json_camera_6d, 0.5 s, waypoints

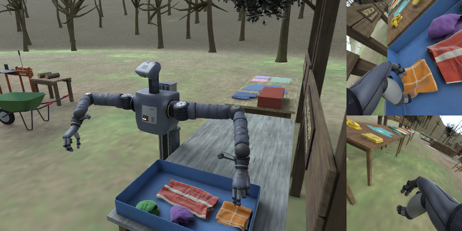R -606 199 1406, 20 97 13, -51 22 -83, 34, tips 15 22 124, 24 71 125, 6 71 125, -10 40 66, -22 39 60. L 302 388 1069, 11 95 29, 35 -31 89, 52, tips 15 -13 124, 24 -80 125, 6 -80 126, -10 -40 66, -21 -39 59. Base. Camera 1616, -2 -94 -34
{"right": {"position": [-0.606, 0.199, 1.406], "rotation": [0.837, -0.095, -0.539, -0.511, 0.219, -0.831], "gripper": 0.034, "thumb": [0.015, 0.022, 0.124], "index": [0.024, 0.071, 0.125], "middle": [0.006, 0.071, 0.125], "ring": [-0.010, 0.040, 0.066], "little": [-0.022, 0.039, 0.060]}, "left": {"position": [0.302, 0.388, 1.069], "rotation": [-0.930, -0.004, 0.368, 0.351, -0.306, 0.885], "gripper": 0.052, "thumb": [0.015, -0.013, 0.124], "index": [0.024, -0.080, 0.125], "middle": [0.006, -0.080, 0.126], "ring": [-0.010, -0.040, 0.066], "little": [-0.021, -0.039, 0.059]}, "base": [0.000, 0.000, 0.000]}

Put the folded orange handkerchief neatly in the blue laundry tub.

{"right": {"position": [-0.606, 0.199, 1.406], "rotation": [0.837, -0.095, -0.539, -0.511, 0.219, -0.831], "gripper": 0.035, "thumb": [0.015, 0.021, 0.125], "index": [0.024, 0.071, 0.125], "middle": [0.006, 0.071, 0.125], "ring": [-0.010, 0.040, 0.066], "little": [-0.021, 0.039, 0.060]}, "left": {"position": [0.305, 0.402, 1.087], "rotation": [-0.882, -0.142, 0.449, 0.471, -0.301, 0.829], "gripper": 0.052, "thumb": [0.015, -0.013, 0.124], "index": [0.024, -0.080, 0.125], "middle": [0.006, -0.080, 0.126], "ring": [-0.010, -0.040, 0.065], "little": [-0.021, -0.039, 0.059]}, "base": [0.000, 0.000, 0.000]}
